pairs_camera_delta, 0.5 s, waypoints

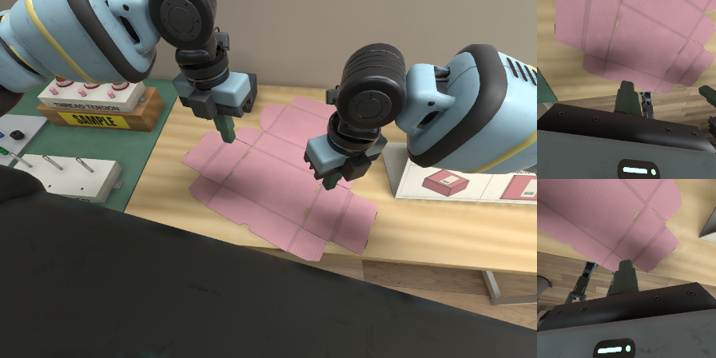R 118 7 434, 0 53 85, 93 -31 19, 0. L -78 -85 437, 10 56 82, 92 26 -29, 0. Base. Head 16 58. Camera 526, 0 -53 -85

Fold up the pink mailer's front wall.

R: position x=-107 y=+75 z=+31 rotation rx=+0.0 ry=-13.8 rz=-21.7 grip=+1 | L: position x=+33 y=+18 z=+98 rotation rx=-1.4 ry=+6.0 rz=+1.9 grip=+1 | base forward=+0 left=+0 turn_left=+0.0
